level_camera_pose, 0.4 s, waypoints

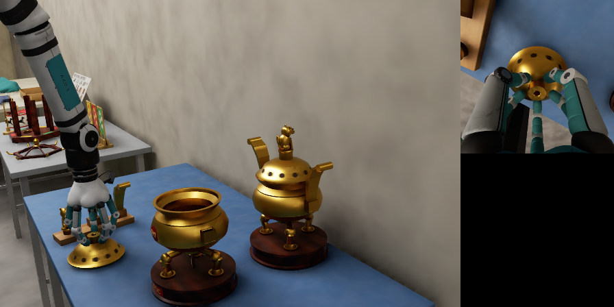R -371 527 1150, 0 100 0, 24 0 -97, 46, tips 0 -31 146, 30 -10 146, 18 25 146, -18 25 146, -30 -10 147. Base. Camera 587, -2 28 96, 100 6 0
R407632537500600500524500403046t500500500i500500500m500500500r500500500l500500500 B500500500

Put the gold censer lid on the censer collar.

R407632537500600500524500403038t500504500i495501500m497496500r503496500l505502500
